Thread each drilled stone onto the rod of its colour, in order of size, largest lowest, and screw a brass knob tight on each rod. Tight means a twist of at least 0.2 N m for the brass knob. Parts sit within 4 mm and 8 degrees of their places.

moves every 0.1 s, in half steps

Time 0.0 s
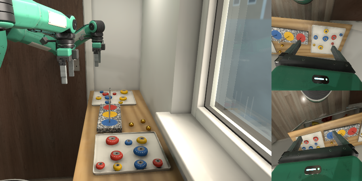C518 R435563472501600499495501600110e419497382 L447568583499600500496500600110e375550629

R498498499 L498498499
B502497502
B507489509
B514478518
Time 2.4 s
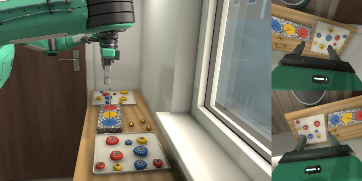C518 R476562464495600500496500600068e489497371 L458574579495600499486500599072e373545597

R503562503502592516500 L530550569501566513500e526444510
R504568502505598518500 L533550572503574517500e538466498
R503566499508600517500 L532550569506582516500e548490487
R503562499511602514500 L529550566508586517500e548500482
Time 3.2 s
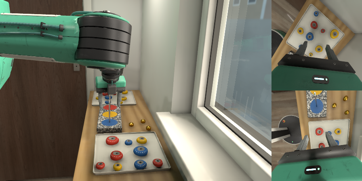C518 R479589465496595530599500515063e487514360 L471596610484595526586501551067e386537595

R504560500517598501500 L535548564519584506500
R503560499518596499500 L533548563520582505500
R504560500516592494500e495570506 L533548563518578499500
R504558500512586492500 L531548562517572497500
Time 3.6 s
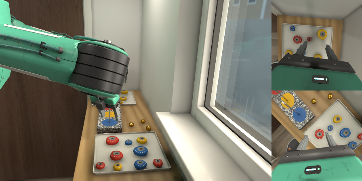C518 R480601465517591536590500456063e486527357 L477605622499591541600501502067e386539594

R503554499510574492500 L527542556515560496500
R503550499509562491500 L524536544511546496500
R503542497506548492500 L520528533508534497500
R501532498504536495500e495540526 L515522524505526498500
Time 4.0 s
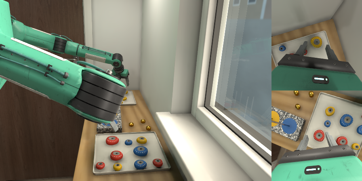C518 R481612466538588529561500420063e484542362 L482614633516588546594500467067e384541594

R502524496503522497500 L510514518503516497500
R501518498502512496500 L506510511502508496500
R499514497 L503506508
R499508497 L502502505
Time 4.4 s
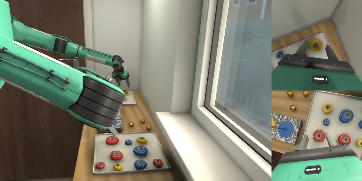C518 R481617465543586526551500414063e483547365 L484617637521587545591500459067e385543593

R499502497500500500500
hold
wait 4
R499498497 L497494497
R499496497
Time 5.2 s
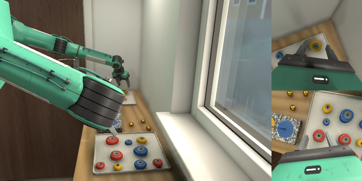C518 R481617465543587526551500414063e483547365 L484617637521587545591500459067e385543593

hold
L499496497
hold
R499500497
R500510496
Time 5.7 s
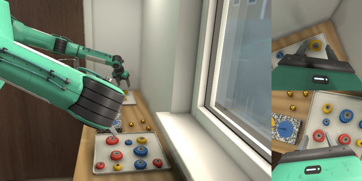C518 R481617465543587526551500414063e483547365 L484617637521587545591500459067e385543593

R502524496
R503536497
R502540496
R500534496e498512505
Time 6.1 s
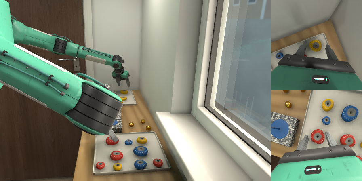C518 R482624465543587526551500414063e481550365 L484617637521587545591500459067e385543593

R499526497
R498518499
R498514499
R499506497
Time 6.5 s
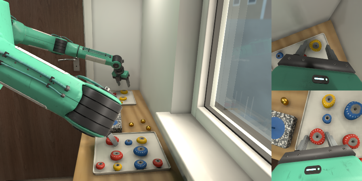C518 R482629465543587526551500414063e481552366 L484617637521587545591499459067e385543594

hold
R499498497500500500484
hold
hold
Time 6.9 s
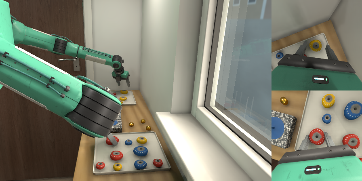C518 R482629465543587526551500414053e481552366 L484617637521587545591500459067e385543594

hold
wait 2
R498480499500500500490
R496462505
R487444523
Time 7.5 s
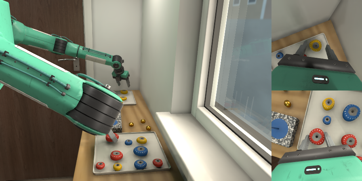C518 R482624466543587525551500414053e481551366 L484617637521587545591500459067e385543594

R476436544500498500500e518480543
R465440563500496500500e518484567
R458450578500494500500e516492582
R454456582500494500500e511500588
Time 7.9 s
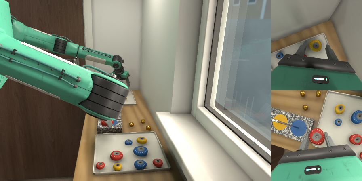C518 R474612480542587527554500416053e484548378 L484617637521587545591500459067e385543593

R454456582500494500500e507496591
R455456581503494499500e503492591
R455456581503492499500
R456456583500492500500
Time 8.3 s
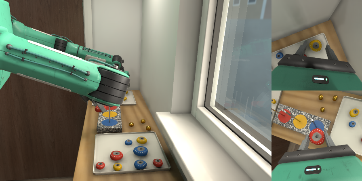C518 R465604496541586529557500418053e485547398 L484617637521587545591500459067e385543593

R457456581500492500500
R455456581502494501500
R457456581502494501500e482484588
R464458585501492498500e480478588
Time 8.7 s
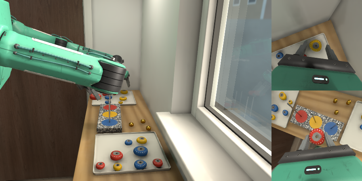C518 R456596513539587531561500421053e482545417 L484617637521587545591500459067e385543594

R473462589501492498500e478476582
R490470590502494501500
R509478587502496501500
R522488573501496498500
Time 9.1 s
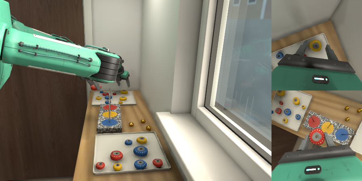C518 R454590535538587532565500424053e476540433 L484617637521587545591499459067e385543593

R527494556501496498500
R528496541
R524498530502498501500
R517500521
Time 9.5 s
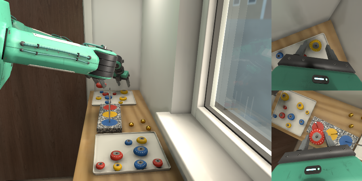C518 R459589544537587533566500425053e473539439 L484617637521587545591500459067e385543593

R511500514
R507498508
R503496503
hold
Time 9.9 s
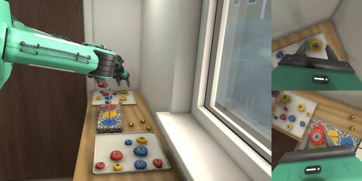C518 R461590546537587533567500425053e472539440 L484617637521587545591500459067e385543594

R499498497
hold
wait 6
R509498504 L499500497
R523498513 L499504497
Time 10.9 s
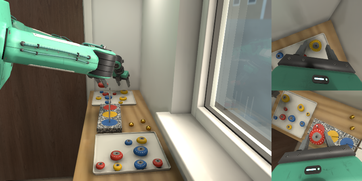C518 R462590547537587533566500425053e472539441 L484617637521587545591499459067e385543593

R532500521 L498510499
R538502524 L498514499
R530502520 L498516499
R519504511 L498518499
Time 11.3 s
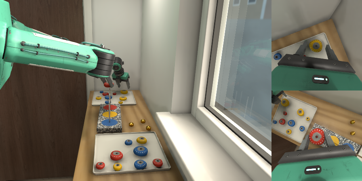C518 R469591552537587533566500425053e471538443 L484620638521587545591499459067e385544593

R507508503 L499518497
R503514499501500498500 L499516497
R499518497 L498514499
R497522497 L498512499
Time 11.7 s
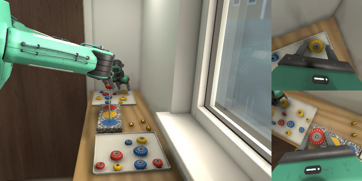C518 R470593553537587533567500425053e470540444 L484624638521587545591500459067e387546591

R497530497 L499510497
R497540497 L499508497
R499554497 L497506497
R496564498 L497506497
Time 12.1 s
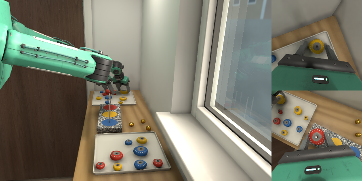C518 R470603553537587533567500425053e468544444 L484627638521587546591500459067e387548591

R497568497 L499506497
R497566497 L499504497
R497560497 L497502497
R497548497 L496502498
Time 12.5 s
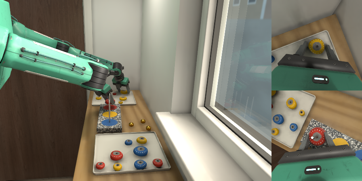C518 R470618553537587533567500425053e464552444 L484629638521587545591499459067e388548590

R497530497
R499516497 L499500497
hold
hold
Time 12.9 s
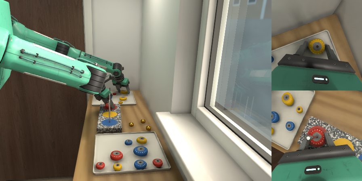C518 R470623553537587534567500425053e463554444 L484630638521587546591500459067e388549590

hold
R499498497500500500513 L497496497500500500484
hold
hold
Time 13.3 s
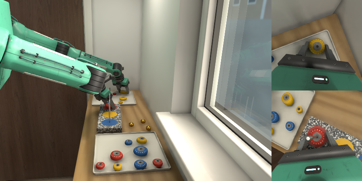C518 R470623553537587533567500425064e463554445 L484629638521587545591500459057e388549590

hold
L498496499502500501492
hold
hold
hold
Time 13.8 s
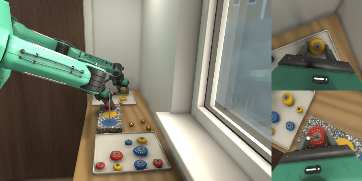C518 R470623553537587533567500425066e463554445 L484629638520586546591500459057e388549590

R485492484 L498478495
R469486471 L498458490500502500500
R450480451 L494438471500506500500
R440478433500502500497 L487432446500510500500
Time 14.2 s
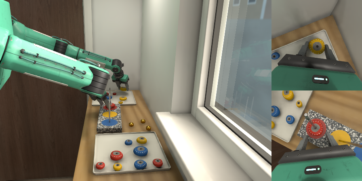C518 R463620545537586534566500425065e466554440 L483621634522587545590500457057e385546592

R452480412500504500500 L482434424500514500500
R471484399499508502500e537500433 L479444411500518500500
R486486390499510502500e537498427 L479452407500520500500
R494488392500510500500e534500425 L479454405500522500500
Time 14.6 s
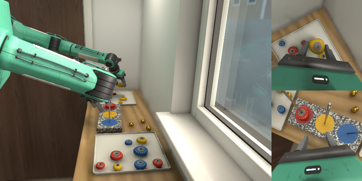C518 R457617527539587532563501422063e474555426 L480611618527586543585500447057e375541598

R503490392498512499500e530502419 L479454405498524499500
R515490390497514501500e527498416 L478454404500526500500
R530492395499514502500e527492411 L479454405500526500500
R544496399500514500500 L479454405499526502500
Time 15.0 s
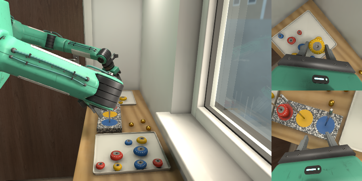C518 R460615505541587528556501417063e480554408 L476602599534586537574500432057e369537600

R558498406498514499500 L479454405499528502500
R566498412498514499500 L479454405500528500500
R569500415500514500500e513478414 L478460402500528500500
R570500418500514500500 L477466400500526500500e503486503
